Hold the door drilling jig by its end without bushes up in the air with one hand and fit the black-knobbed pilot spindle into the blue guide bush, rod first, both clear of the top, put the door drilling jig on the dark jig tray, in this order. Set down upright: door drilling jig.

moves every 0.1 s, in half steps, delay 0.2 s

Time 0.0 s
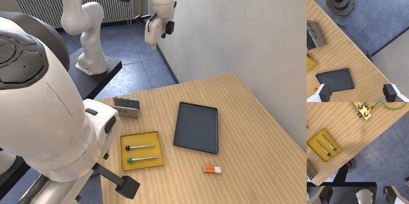C551 R472594275500600500457500409080e357531311 L509601411500600500543500590080e412528479

hold
L498504495501500502500
L492510488500498504500
L486524473502496510500
L478536461503492516500
L471548445505490520500
L465556437506490524500
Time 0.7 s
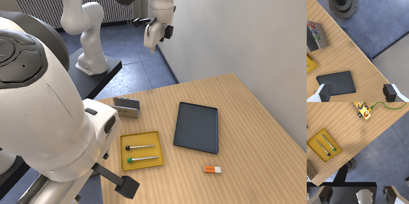C551 R472594275500600500457500409080e357531311 L506606406492600501539502592080e416528476

L462560429505490526500
L463562431506488528500
L461560432508488527500
L462562429508490527500
L462562429508490527500
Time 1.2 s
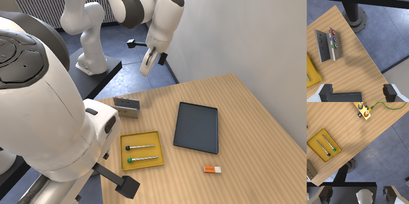C551 R472594275500600500457500409080e357531311 L496622387468595506528504596080e432532463

L463560431510488526500
L465554437508490523500
L471548445507492521500
L478536460505494515500
L486526473502496510500
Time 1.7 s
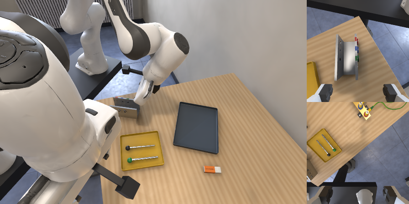C551 R472594275500600500457500409080e357531311 L486638369446584510518500598080e446543449

L492512486501498506500
hold
hold
hold
L500502500
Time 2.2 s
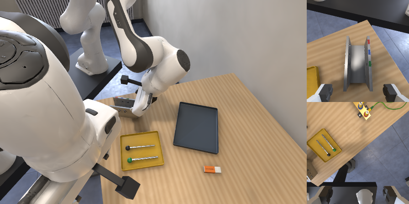C551 R472594275500600500457500410080e357531311 L484641365442581510516500599080e449546446

L498510501
L496520500
L492536501
L488546503
L488548503
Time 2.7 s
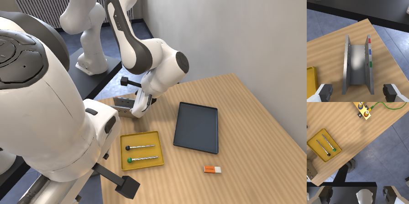C551 R472594275500600500457500409080e357531311 L483646365442581510516500599080e450547445

L489540500
L494524501
L498514501
L500506500
hold
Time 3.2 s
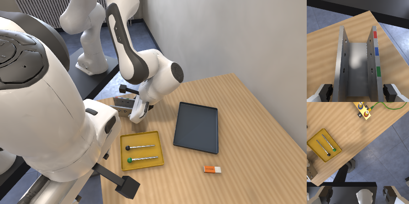C551 R472594275500600500457500409080e357531311 L481655366442581510516500599080e451549443

hold
L500498500500500500460
L500500500500500500460
L500500500500500500460
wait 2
L500500500500500500460
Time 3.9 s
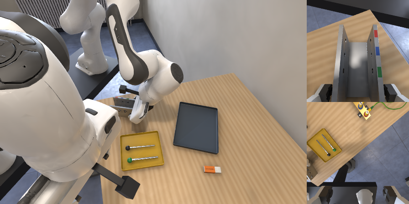C551 R472594275500600500457500409080e357531311 L481655366442581510516500599080e451549443

L500500500499500498490
L500500500500500500490
L500500500500500500490
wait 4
L500492500
L500484500
L499464498
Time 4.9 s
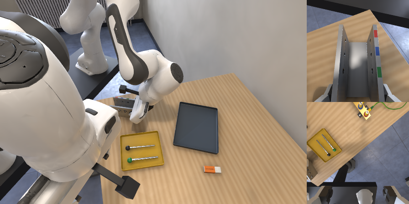C551 R472594275500600500457500409080e357531311 L481655366442581510516500599057e451549443

L502448499
L510434498500496500500
L515434495499490498500
L527444492498484496500
L535458491500478496500
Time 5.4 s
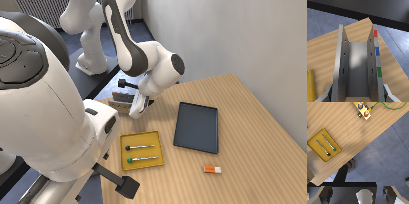C551 R472594275500600500457500409080e357531311 L481645366443581509515500599057e448546446

L547472488500470496500
L553478485498466495500
L557480485498466495500
L556480484498466495500
L554482484496466495500
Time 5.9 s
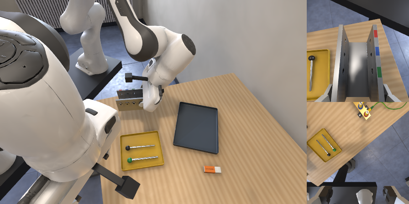C551 R472594275500600500457500409080e357531311 L494634362448585493487500599057e448544449

R501502502500500500464 L554482484494466496500
R501510508500496500500 L555482486495466498500
R504522518501494497500 L555482486496466500500
R505542535500488496500 L554482484494464501500
R506558548499482492500 L554480484494464501500
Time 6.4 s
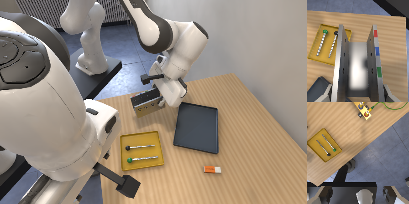C551 R472596276500600500459500409080e357531312 L509629358457586474455504589057e450545450

R508574558500480489500 L554480484492466501500
R509580564500478489500 L557480485492466501500
R511584568500476489500 L555482486491466504500
R511584568500476489500 L554482484490466507500
R509586568500476489500 L554480484490468507500
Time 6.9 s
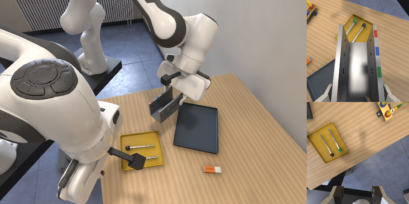C551 R474614291508600501477503403044e358531314 L525624354468584456427508568057e453547450

R510586570499476487500 L554480484489468505500
R511584568497476488500 L557480485487466506500
R511584568497476488500 L553482487488468508500
R510578561498478490500 L550484489488472508500
R507568554498480490500 L541484488490476507500
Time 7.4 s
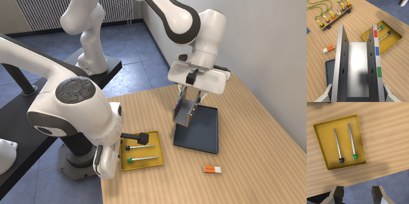C551 R477638310517599502500502400044e366534315 L540619349480577439409508540057e457551448

R506548537499486492500 L529488491494484505500
R504530523500492496500 L517492494495490502500
R501512513 L508494499
R500504504
L500498500498500501500
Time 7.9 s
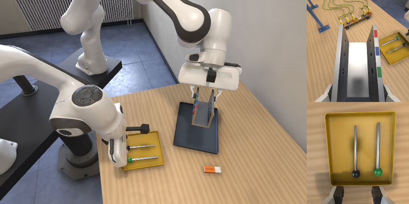C551 R479652321523597504514500401044e373537316 L549617347487572432403505524057e460553448

hold
hold
R500508500
R500518500
R500532500
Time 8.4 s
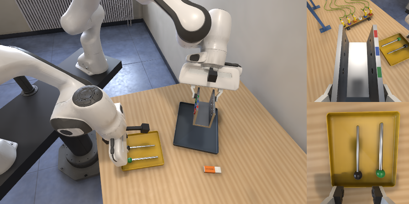C551 R479652321523597504514501401044e373537316 L549617347487572432403505524057e460553448

R500540500
R500540500
R500530500
R500518500
R500508500
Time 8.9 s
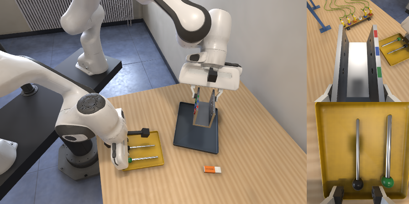C551 R479661321523597504514501401044e379541315 L549617347487572432403505524057e460553448

hold
hold
R500502500500500500460
R500500500500500500460
R500500500500500500460
hold
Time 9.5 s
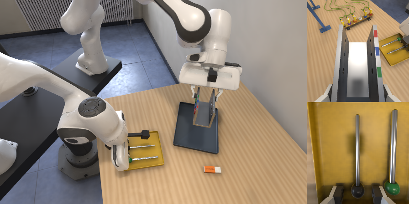C551 R479663321523597504514501401044e380541315 L549617347487572432403505524057e460553448

R500500500500500500471
hold
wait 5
R498494501
R498486501
R500468500
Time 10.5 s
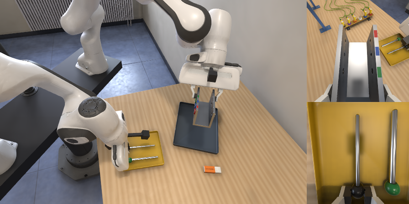C551 R479663321523597504514501401018e380541315 L549617347487572432403505524057e460553448

R502454499
R503442503504502498500
R506442508509504496500
R510450513516506493500
R514460516524508489500
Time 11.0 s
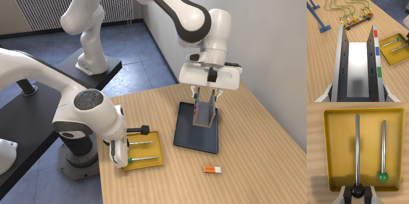C551 R479653321524597505513502401018e374537315 L549617347487572432403505524057e460553448

R517468519528508490500
R518472520530510489500
R519474522533510490500
R519474522533510490500
R518474520533510492500
